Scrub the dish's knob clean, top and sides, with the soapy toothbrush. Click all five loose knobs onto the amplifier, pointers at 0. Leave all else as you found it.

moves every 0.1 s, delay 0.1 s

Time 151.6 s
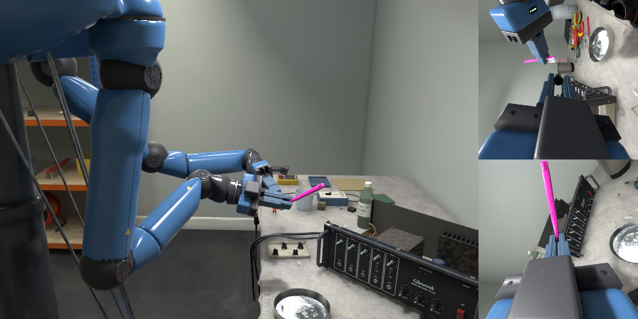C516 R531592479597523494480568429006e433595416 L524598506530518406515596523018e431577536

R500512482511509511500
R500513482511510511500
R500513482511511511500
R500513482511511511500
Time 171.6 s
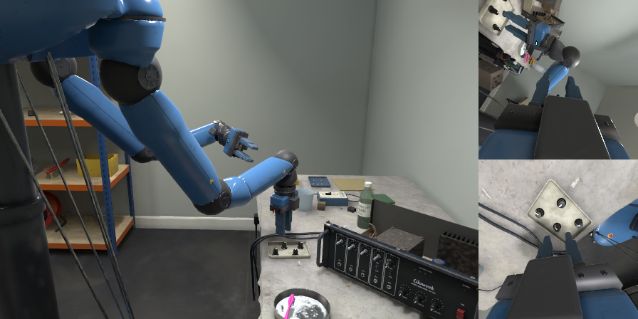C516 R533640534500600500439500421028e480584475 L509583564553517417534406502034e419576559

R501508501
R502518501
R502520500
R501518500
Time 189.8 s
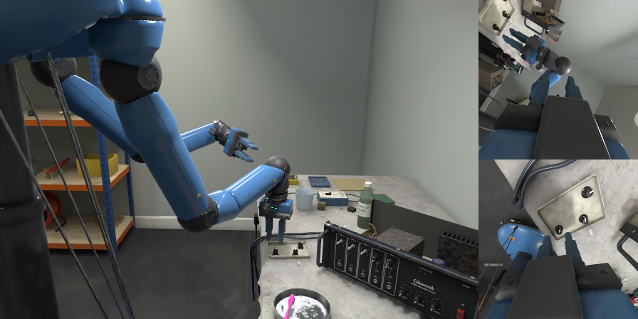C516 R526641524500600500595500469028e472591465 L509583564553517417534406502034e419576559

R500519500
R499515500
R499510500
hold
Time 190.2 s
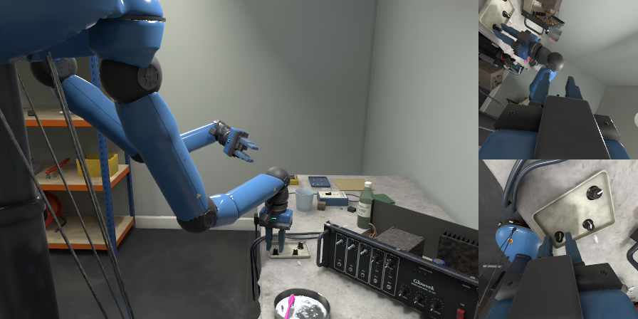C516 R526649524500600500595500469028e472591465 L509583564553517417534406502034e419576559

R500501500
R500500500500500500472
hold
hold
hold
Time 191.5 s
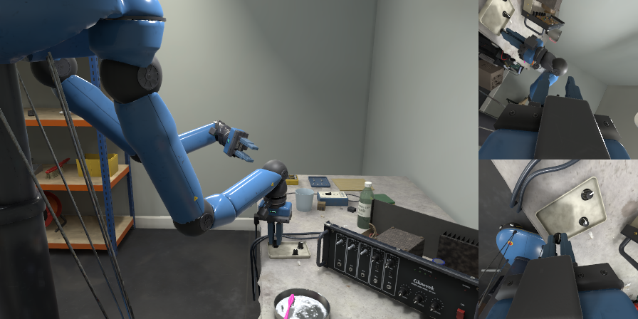C516 R526642524506600507595496468013e470592463 L509583564553517417534406502034e419576559

R504484495512512496500
R505487493511514499500
R505491493511515501500
R504493493510516502500
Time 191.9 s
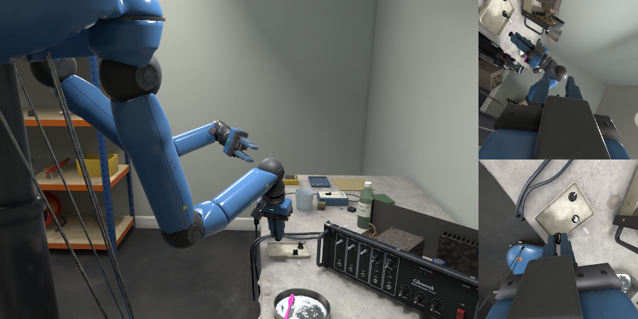C516 R528636522514597522587499451013e464596455 L509583564553517417534406502034e419576559

R503494492509516503500
R503494492510515503500
R504495491510515503500
R505495491509516504500
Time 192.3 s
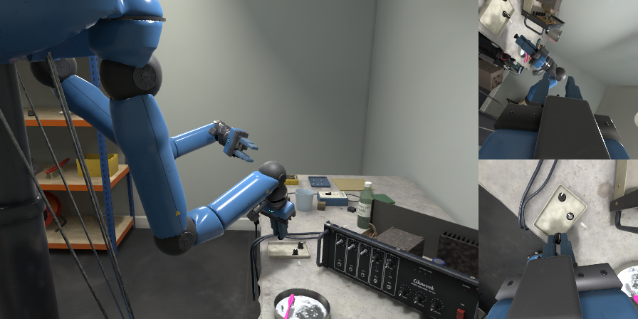C516 R529634519516593533573512433013e461597450 L509583564553517417534406502034e419576559

R504495491509516505500
R504495490509515505500
R504496489508515505500
R504496489508515505500
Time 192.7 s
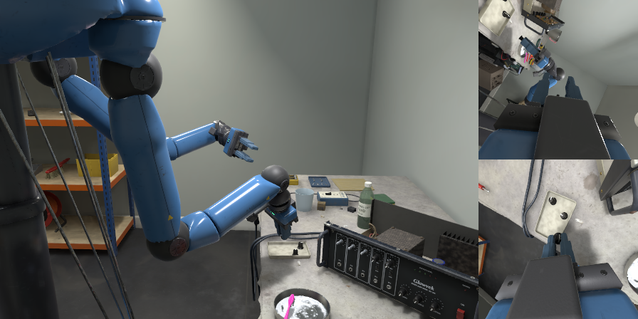C516 R532632514518589542553527420013e458598446 L509583564553517417534406502034e419576559

R505496489509515505500
R505497489509516505500
R506496489509516505500
R505496488509515506500
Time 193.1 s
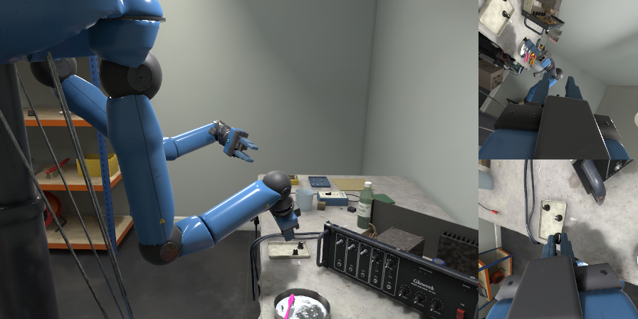C516 R534630509522585548530541414013e454599442 L509583564553517417534406502034e419576559

R506497488508515506500
R506497488508515506500
R506497488509515506500
R506497488509515506500
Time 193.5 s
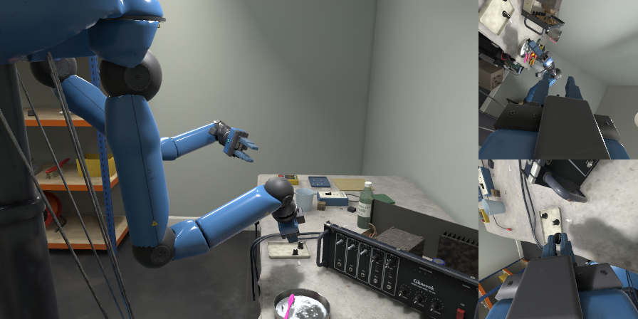C516 R537629504526580554506554416013e451599440 L509583564553517417534406502034e419576559

R506497487509515507500
R506498487509515507500
R506498487509514507500
R506497487509514506500
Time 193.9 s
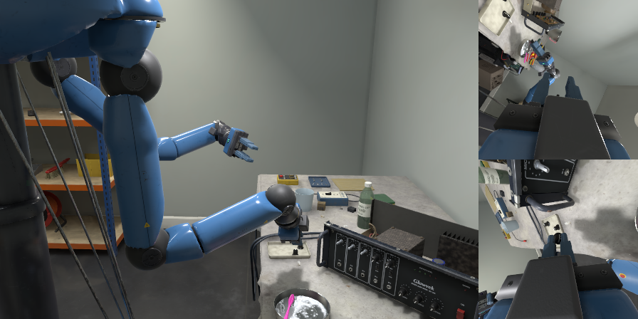C516 R539628499530575558481565426013e448599438 L509583564553517417534406502034e419576559

R506498487509515507500
R506498488509515507500
R507498488509514507500
R507498487510514507500
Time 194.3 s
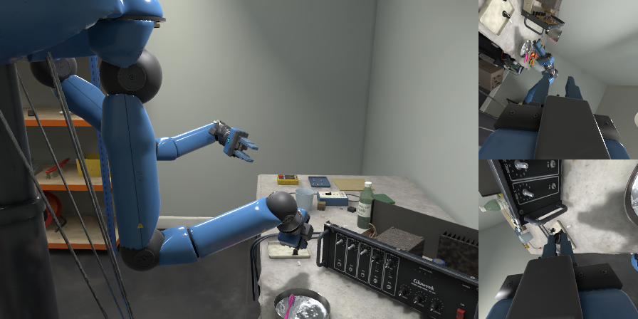C516 R542627493536571561458571443013e445599437 L509583564553517417534406502034e419576559

R507498487510514507500
R507498488510514507500
R507498488510513507500
R507499488510513507500
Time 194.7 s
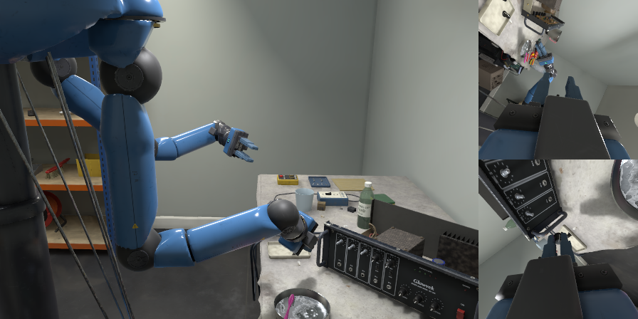C516 R546626487541565563440572465013e444599437 L509583564553517417534406502034e419576559

R507499488511514507500
R507498488511513507500
R507498488511513507500
R508498489511513507500
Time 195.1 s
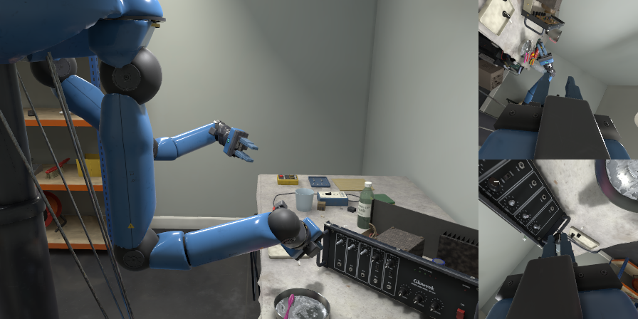C516 R549625482547560565427568490013e442599437 L509583564553517417534406502034e419576559

R507499489511512507500
R507499489511512507500
R507499489512512508500
R508499490512512508500
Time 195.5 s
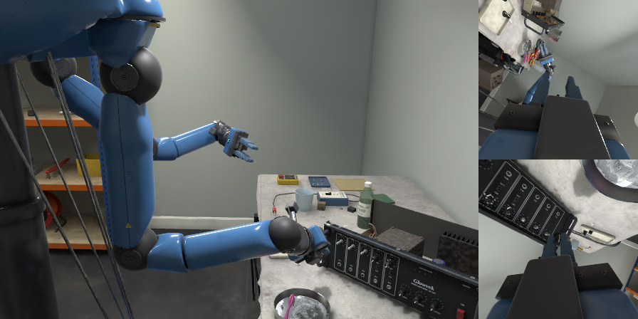C516 R552625478552555565421560513013e442599438 L509583564553517417534406502034e419576559

R508499490512512507500
R507499491513512507500
R507499491513511508500
R507498492513510507500
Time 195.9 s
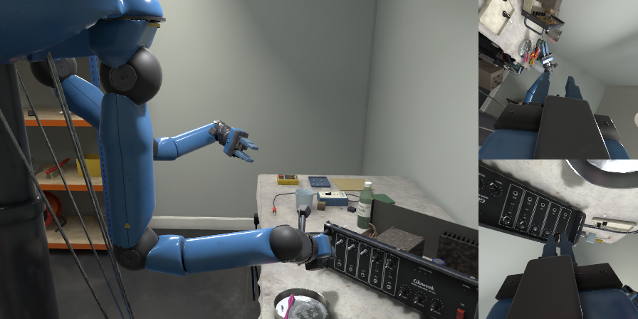C516 R556625473558548565419543541013e442599438 L509583564553517417534406502034e419576559

R508498492513511507500
R508499493513511508500
R508499493513510508500
R507499494514509507500
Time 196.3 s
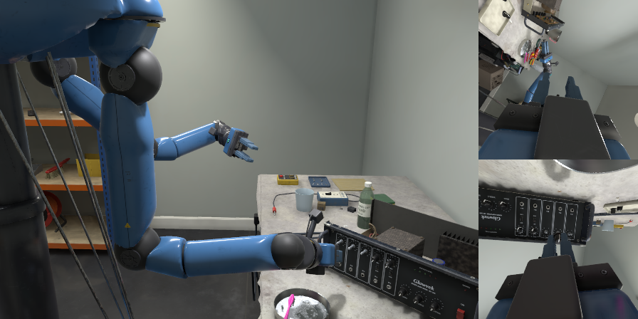C516 R559624470563543564423526558013e442599438 L509583564553517417534406502034e419576559

R508499494514509507500
R510499495514509508500
R511499497514508508500
R512499500512506507500
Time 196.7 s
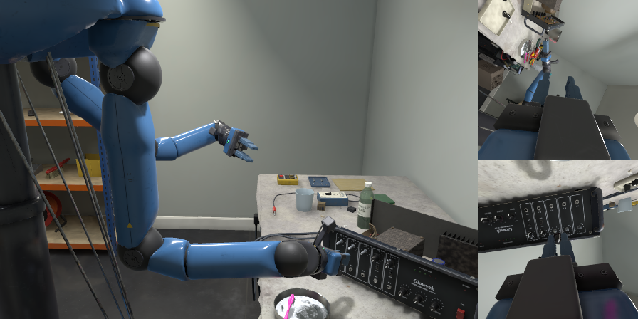C516 R564624468567537564431500573013e444599438 L509583564553517417534406502034e419576559

R513499503509504505500
R512499505
R508500506501499501500
R504500504
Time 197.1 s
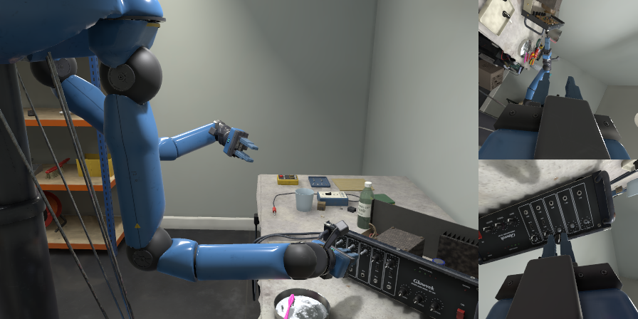C516 R568624469568534565435487575013e449599438 L509583564553517417534406502034e419576559

hold
hold
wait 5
R506501505
R513502510500499500500
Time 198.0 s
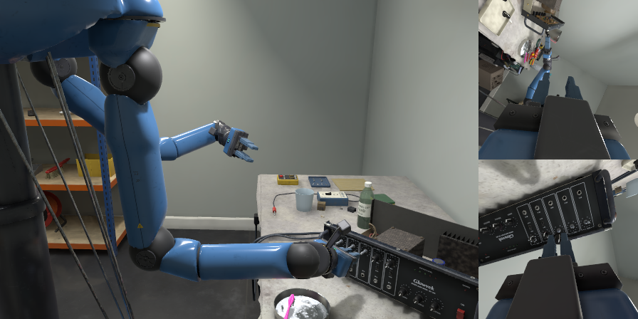C516 R569624470567534565434487574013e450599437 L509583564553517417534406502034e419576559

R513502511
R509501509
R506500505
R503500503
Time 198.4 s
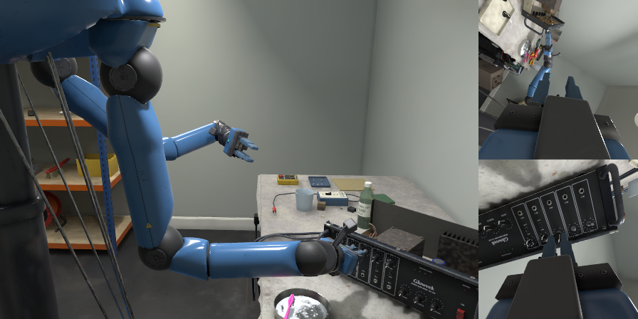C516 R574625474567535566434487574013e455599438 L509583564553517417534406502034e419576559

R501500501
R500501501
R500503501
R500504501501500499500
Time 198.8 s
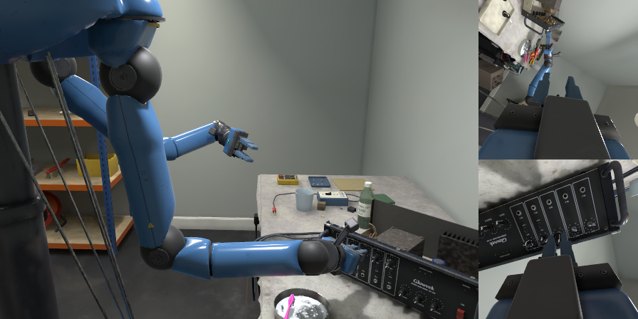C516 R575625475567534566434487574013e456598438 L509583564553517417534406502034e419576559

R500503501505501494500
R500502501510502489500
R499502501512502487500
R499502500511502487500
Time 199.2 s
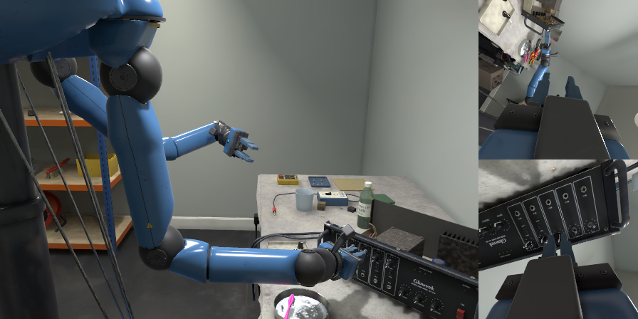C516 R575626475570526567434487574013e455599438 L509583564553517417534406502034e419576559

R500501501508501490500
R501499501506501493500
hold
R500499500501500499500
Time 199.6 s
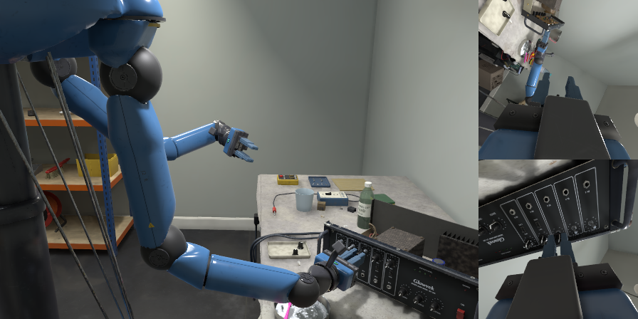C516 R575627475574503567434487574013e456598438 L509583564553517417534406502034e419576559

hold
hold
R503499503
R506499505
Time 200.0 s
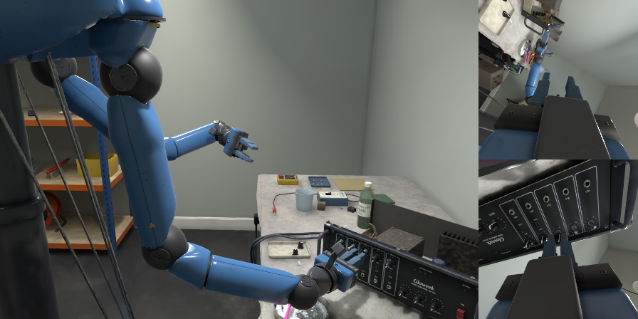C516 R576627476574501567434487574013e457598438 L509583564553517417534406502034e419576559

R507499506
R508499506
R508499507
R510499508
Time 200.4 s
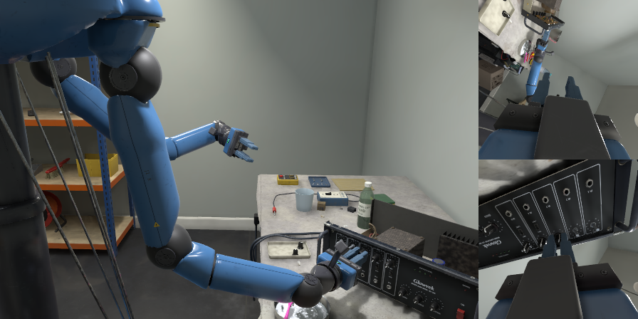C516 R578627477574500567434487574013e459598438 L509583563552517417534406502034e419576559

R510499508
R509499507
R506499504
R502499501
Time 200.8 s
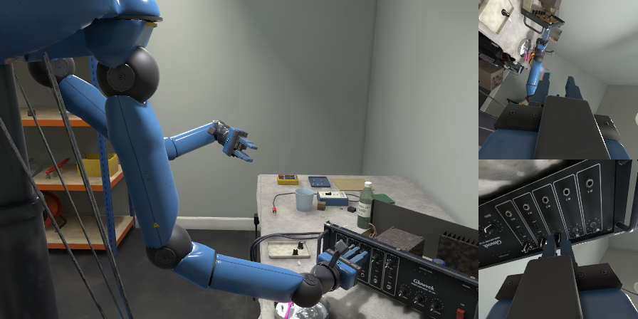C516 R578627477574500567434487574013e460598438 L509583563552517417534406502034e419576559

R500499499
R498499498
R497499499
hold
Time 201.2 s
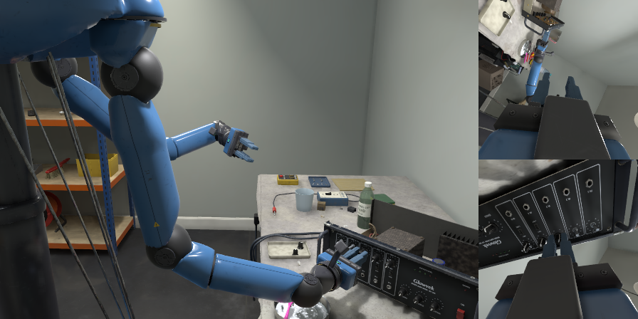C516 R578627477574501567434487574013e459598438 L509583564553517417534406502034e419576559

hold
hold
R499499499500500500510
R499499499500500500508
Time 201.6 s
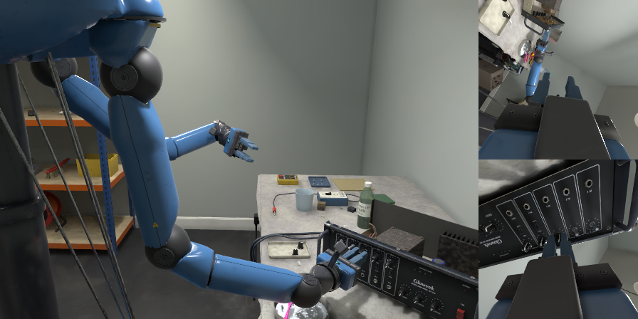C516 R577627477574501567434487574013e458598438 L509583564553517417534406502034e419576559

hold
hold
R498500499
R490499493
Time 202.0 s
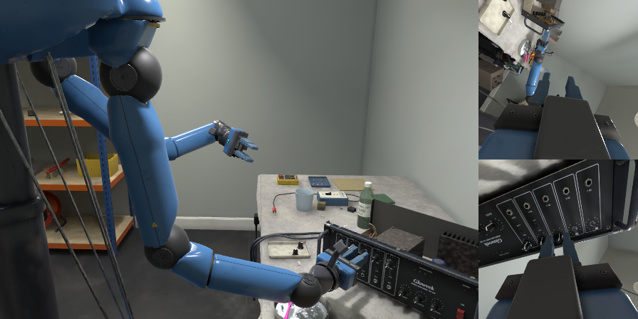C516 R577626477574501567434487574021e458598438 L509583564553517417534406502034e419576559

R482497488498498499507
R479492494493494498500
R479488502488490497500
R482488508487488497500
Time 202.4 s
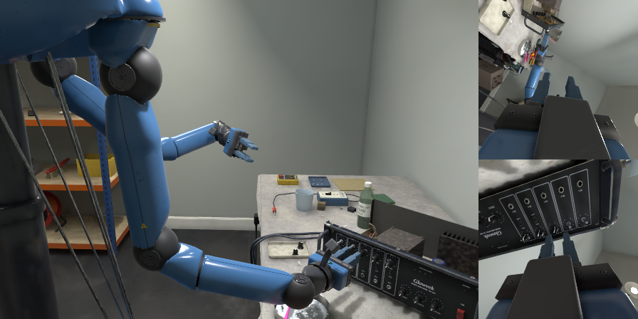C516 R569624474570504571429494570021e452599437 L509583564553517417534406502034e419576559

R486488510487488498500
R488489512486488498500
R488488513486488498500
R488488514487487498500
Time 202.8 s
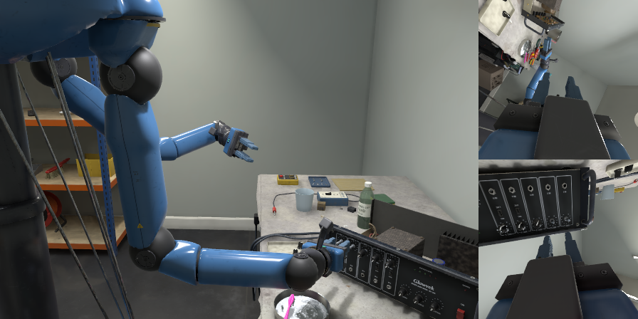C516 R563620478558516580419508558028e450599437 L509583564553517417534406502034e419576559

R488488515487487497500
R489488517487488497500
R489488518486488497500
R489489518486488498500
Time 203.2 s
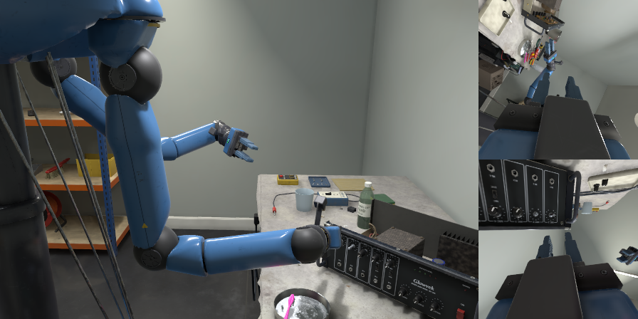C516 R558614485542533584410523536028e453599438 L509583564553517417534406502034e419576559

R490491519487488498500
R491492520487488497500
R491493521487488498500
R491494521487488498500
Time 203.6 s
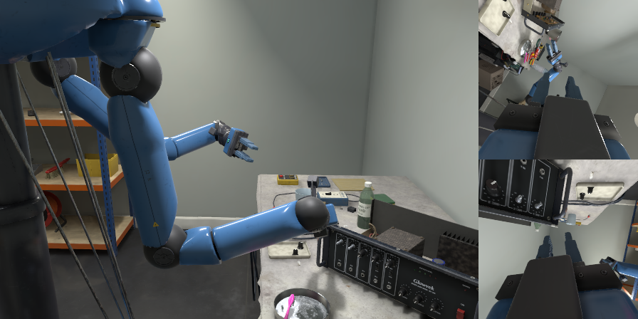C516 R553610494529549582406533513028e458598439 L509583564553517417534406502034e419576559

R492497521486488497500
R493499521486488497500
R494500522487488498500
R495503522487488498500
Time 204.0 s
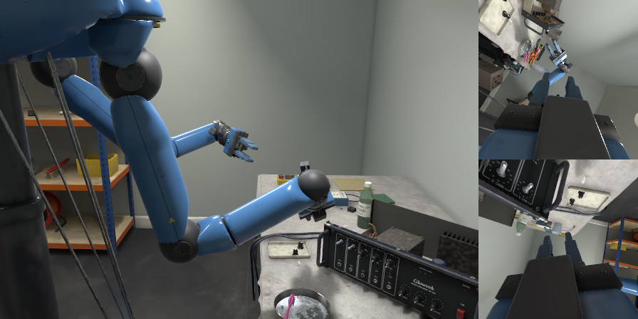C516 R550609502518563575407537492028e465597442 L509583564553517417534406502034e419576559

R496505521486488498500
R496507521486488498500
R497508521487488497500
R497510520487488497500
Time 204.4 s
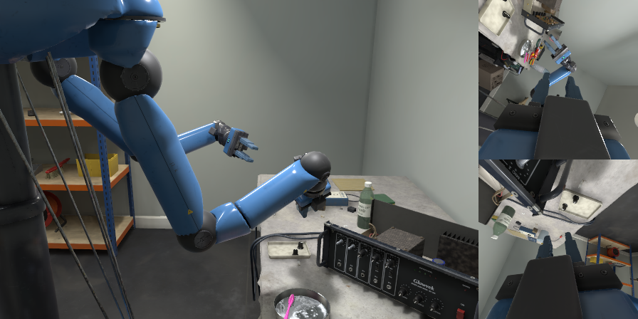C516 R548612513507579561413535464028e474594448 L509583564553517417534406502034e419576559

R498511519486488498500
R499512519486488498500
R500513518487488498500
R500514517487488497500
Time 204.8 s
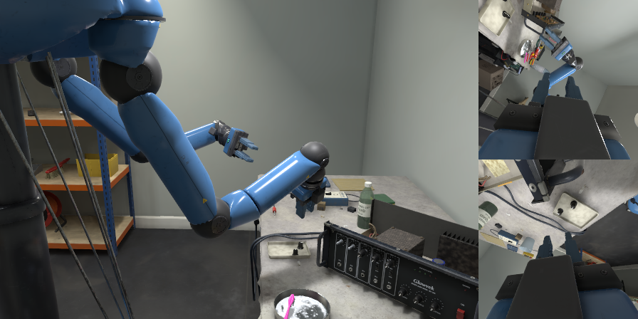C516 R547617522500590544424528442028e480590457 L509583564553517417534406502034e419576559

R501515516486488497500
R501516514486488497500
R501516513487489497500
R501517513487489497500
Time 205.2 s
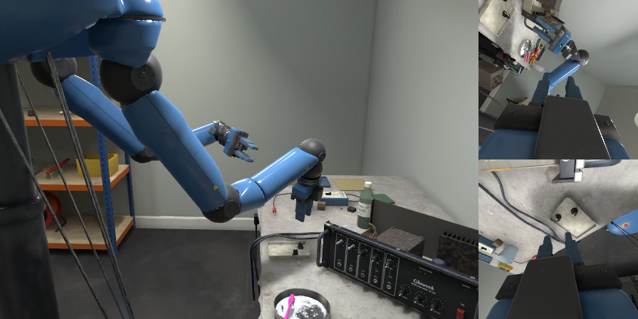C516 R547624529498597524437517424028e486585466 L509583564553517417534406502034e419576559

R502518512487488498500
R502520511488489498500
R502522510489491498500
R501521507493494498500
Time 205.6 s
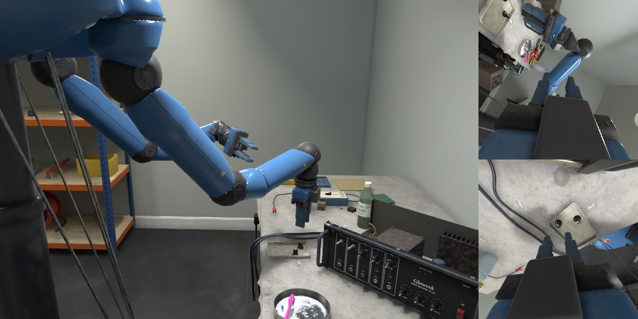C516 R548632533499600506450505413028e489578476 L509583564553517417534406502034e419576559

R500517503
R499510500
hold
R500500499500500500500
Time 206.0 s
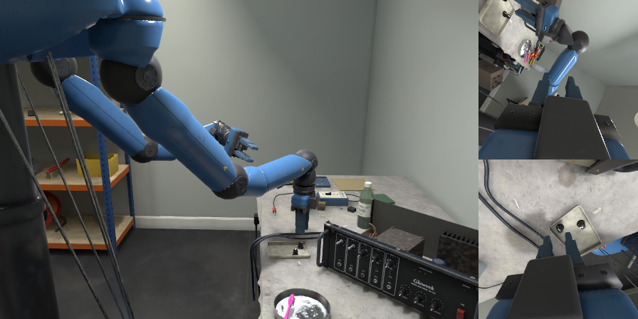C516 R548640535500600500455500411028e490576480 L509583564553517417534406502034e419576559

hold
hold
hold
hold
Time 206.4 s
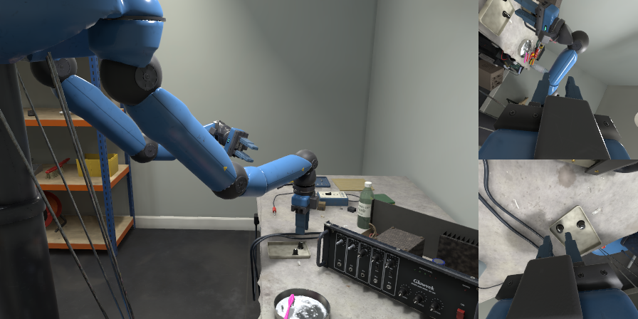C516 R548640535500600500455500411028e490576480 L509583564553517417534406502034e419576559

R498509499500498500500
R496518498500497500500
R497521498500498500500
R499519499
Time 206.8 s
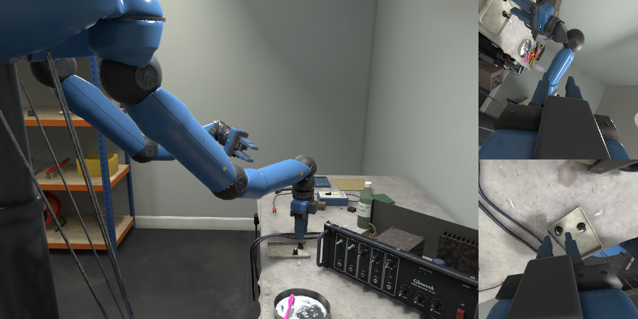C516 R547645535500600500457500410028e490576480 L509583564553517417534406502034e419576559

R500514500
R500510500
hold
hold
